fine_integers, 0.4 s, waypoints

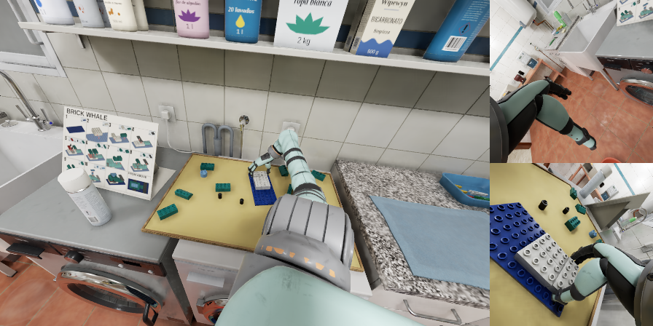R 227 -697 885, 3 -6 -100, 85 53 -1, 59, tips 13 2 104, 20 74 105, 5 74 105. L 540 148 1095, 0 0 -100, -100 0 0, 81, tips 13 10 103, 18 -89 104, 3 -90 105. Base. Head -66 36. Camera 68 -81 1433, 28 -74 -61, -91 -41 7
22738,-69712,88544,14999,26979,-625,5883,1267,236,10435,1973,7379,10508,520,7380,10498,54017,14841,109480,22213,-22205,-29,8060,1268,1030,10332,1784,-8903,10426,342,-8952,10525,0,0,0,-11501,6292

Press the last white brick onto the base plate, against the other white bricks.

22893,-69676,88534,14997,26988,-599,6250,1267,-9,10421,1970,7586,10504,521,7599,10518,54044,14801,109477,22211,-22205,-42,8060,1268,1030,10332,1784,-8902,10426,342,-8952,10525,0,-4,-1,-11498,6292
